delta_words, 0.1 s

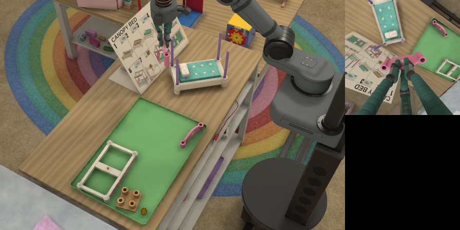R -39 1191 1320, 0 100 -1, 66 -1 -76, 14. Base. Camera 1496, -1 78 62, 100 1 0

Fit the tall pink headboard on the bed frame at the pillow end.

R left 1 near 1 tipaway 0 close 14 B500459499
